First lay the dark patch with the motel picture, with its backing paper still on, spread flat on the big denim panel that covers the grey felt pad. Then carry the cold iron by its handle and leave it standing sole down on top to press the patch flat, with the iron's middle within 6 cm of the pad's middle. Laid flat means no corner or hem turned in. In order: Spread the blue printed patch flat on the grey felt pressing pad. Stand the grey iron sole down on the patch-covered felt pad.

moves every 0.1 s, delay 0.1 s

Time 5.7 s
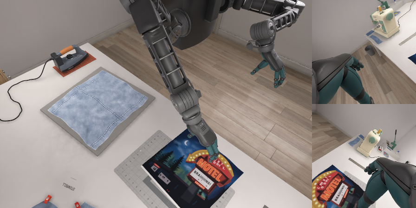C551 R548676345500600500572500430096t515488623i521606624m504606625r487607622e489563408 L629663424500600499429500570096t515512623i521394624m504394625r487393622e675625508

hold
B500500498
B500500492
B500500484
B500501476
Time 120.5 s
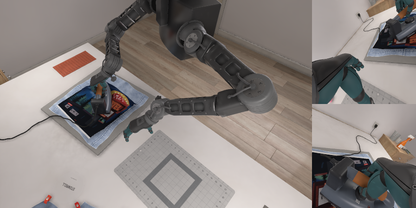C551 R425716449500600501400500491005t513538621i519561624m504555623r487559620e439673542 L483710379500600500599500516096t515511623i522396624m504395625r488394622e580614355

R500500501
Rt503519493i500482493m500496499r500497499
hold
Rt504521492i497483494
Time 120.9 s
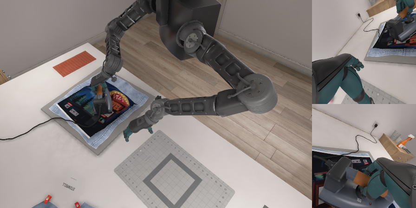C551 R425717450500600501400500491000t512539621i523557623m505552622r488558620e440674543 L483710379500600500599500516096t515511623i522396624m504395625r488394622e580615355

hold
Rt505522491i498482493m500496499
hold
hold
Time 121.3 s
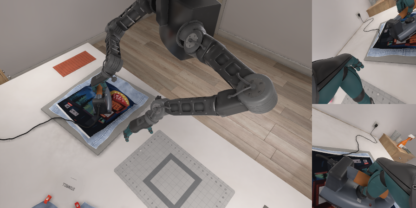C551 R425717450500600501400500490000t512540622i518558623m504551623r488557620e440674543 L483710379500600500599500516096t515511623i522396624m504395625r488394622e580615355

Rt506523491i502480492
hold
hold
Rt503524489i492485493r500496499
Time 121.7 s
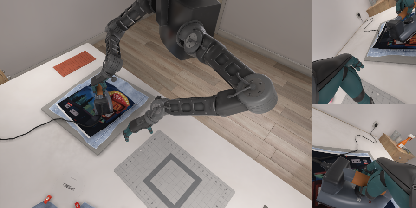C551 R425717450500600501400500491000t514539622i529554623m504551623r487559621e440674543 L483710379500600500599500516096t515511623i522396624m504395625r488394622e580615355

hold
Rt505524490i493484493
hold
hold
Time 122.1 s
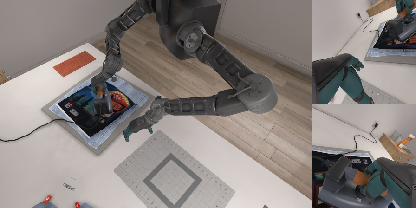C551 R425717450500600501400500491000t515539622i526556623m504551623r487558620e440674543 L483710379500600500599500516096t515511623i522396624m504395625r488394622e580615355

Rt505523490i494482492m500498499r501496499
hold
Ri493481491
hold
hold
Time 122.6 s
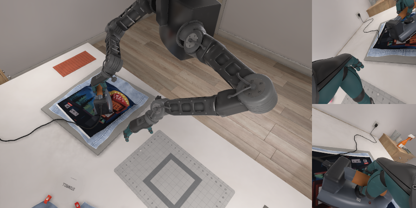C551 R425717450500600501400500491000t515539622i524556623m504551623r488557621e440674543 L483710379500600500599500516096t515511623i522396624m504395625r488394622e580614355

Rt506523490r500495498
hold
hold
hold
